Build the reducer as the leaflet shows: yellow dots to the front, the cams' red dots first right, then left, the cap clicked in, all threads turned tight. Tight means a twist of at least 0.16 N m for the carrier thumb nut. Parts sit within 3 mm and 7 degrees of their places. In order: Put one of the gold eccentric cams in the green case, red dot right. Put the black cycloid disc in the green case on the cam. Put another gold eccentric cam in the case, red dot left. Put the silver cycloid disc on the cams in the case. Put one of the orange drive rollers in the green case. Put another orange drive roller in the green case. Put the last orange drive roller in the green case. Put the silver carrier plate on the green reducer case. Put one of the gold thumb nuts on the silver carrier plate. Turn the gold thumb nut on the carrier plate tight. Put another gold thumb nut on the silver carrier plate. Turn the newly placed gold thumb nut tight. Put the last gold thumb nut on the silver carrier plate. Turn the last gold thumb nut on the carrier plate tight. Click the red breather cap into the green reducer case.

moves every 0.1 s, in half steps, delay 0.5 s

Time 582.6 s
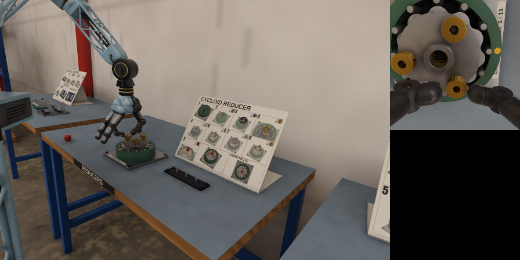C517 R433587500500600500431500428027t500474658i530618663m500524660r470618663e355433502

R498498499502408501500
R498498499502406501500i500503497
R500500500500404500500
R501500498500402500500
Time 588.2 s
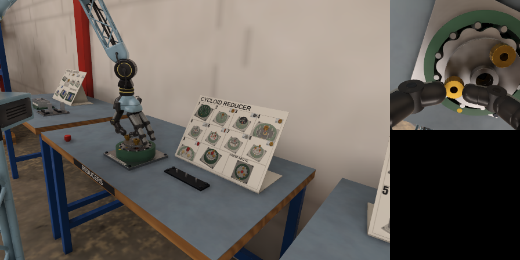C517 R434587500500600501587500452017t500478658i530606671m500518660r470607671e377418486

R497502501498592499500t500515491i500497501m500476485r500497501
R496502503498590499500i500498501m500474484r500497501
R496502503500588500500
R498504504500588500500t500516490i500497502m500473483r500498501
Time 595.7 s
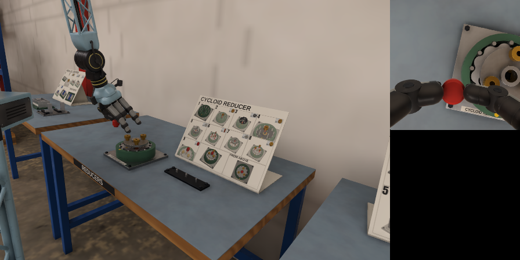C517 R423573506523591534582500443021t500475658i530600674m500519661r470597675e389400454

R506524496t500511494i500497501m500483491
Rt500509495i500497501m500485492
Rm500485493
hold
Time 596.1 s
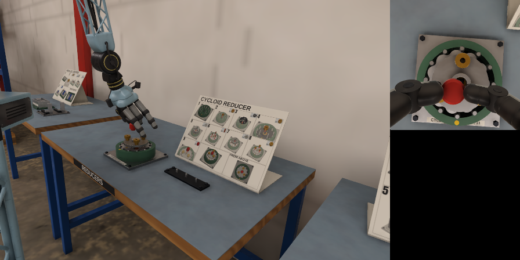C517 R442575499528591531574501433021t500475658i530600674m500519661r470594676e399401449

R499502502
R500514500
R502524501
R502524501498500499500
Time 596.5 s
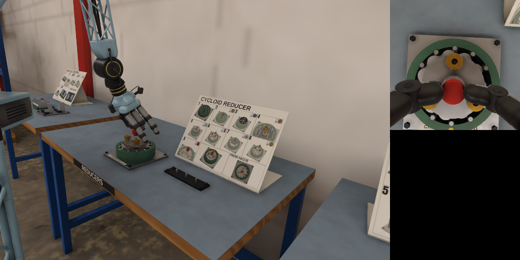C517 R444579498528591531573500432021t500475658i530596676m500519661r470594676e404405452

R500518500
hold
hold
R500500500
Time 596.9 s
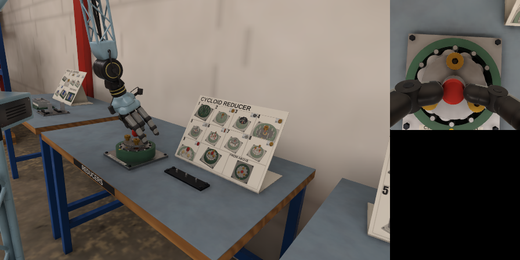C517 R443581498529591531573500432021t500475658i530595676m500519661r470594676e405406453

hold
hold
R500504500502500501500
R498508499
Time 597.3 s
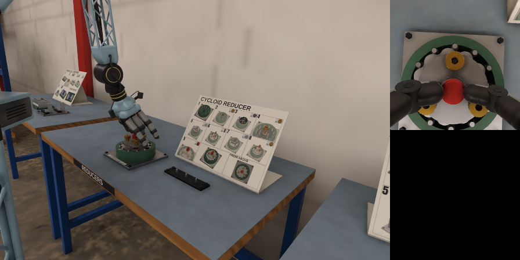C517 R444584498529591530573499432021t500475658i530595676m500519661r470594676e407409456

R498510499
R500510500
R500512500t500510495m500484491
R500514500t500512494m500481489
R500514500t500514493m500479488
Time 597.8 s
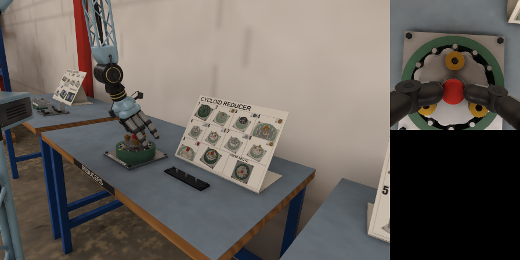C517 R444584498529591531573500432021t500475658i530595676m500519661r470594676e408409456

R500512500t500515493m500476487
R498508499t500517492m500473485
R498502499t500518491m500471483
R500498500
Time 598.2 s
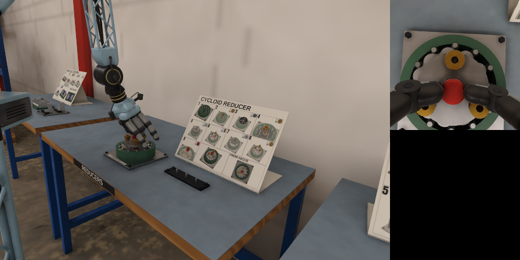C517 R444585498529591531573500432021t500475658i530595676m500520660r470594676e409410457

R500496500t500518490
R500494500t500517490m500473483
Rt500514492i500498501m500477487r500499501
R500496500t500516491i500499501m500475485
Rt500518489m500473482
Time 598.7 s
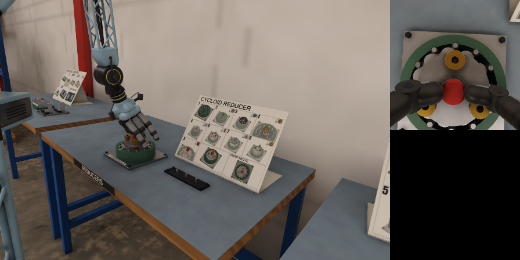C517 R444585498529591531573500432021t500475658i530595676m500520660r470594676e409410456

Rt500515492m500478487r500501500
R500498500t500505497m500492496r500501500
R500500500t500499500m500501500
hold
